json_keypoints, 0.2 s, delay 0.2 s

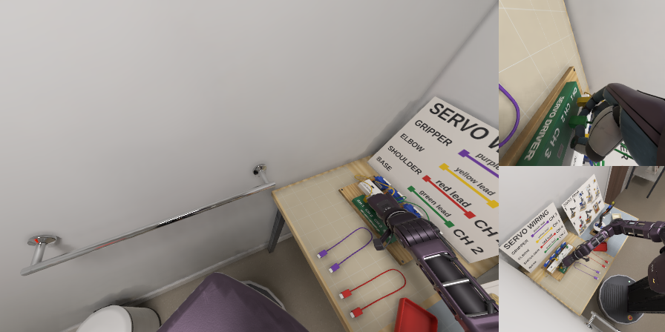R 598 -78 863, 54 -19 -82, 47 88 10, 3, tips 13 27 90, 16 49 93, 5 38 52, -9 36 47, -19 35 42. Base. Camera 108 49 1430, 46 43 -78, 67 -74 0
{"arm": {"points": [532.9, -55.0, 960.9, 592.4, -88.4, 861.5, 603.3, -67.9, 863.9], "thumb": [13.1, 27.5, 90.0], "index": [15.9, 48.7, 93.1], "middle": [5.1, 38.2, 52.3], "ring": [-8.6, 35.7, 46.6], "little": [-18.8, 35.1, 42.3]}, "base": [0.0, 0.0, 0.000]}

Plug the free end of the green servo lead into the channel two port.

{"arm": {"points": [532.4, -54.3, 962.4, 592.8, -86.6, 863.4, 602.2, -69.0, 865.4], "thumb": [15.4, 35.3, 86.2], "index": [16.4, 40.6, 87.0], "middle": [5.1, 37.2, 56.3], "ring": [-8.5, 35.7, 46.8], "little": [-17.8, 33.1, 44.3]}}
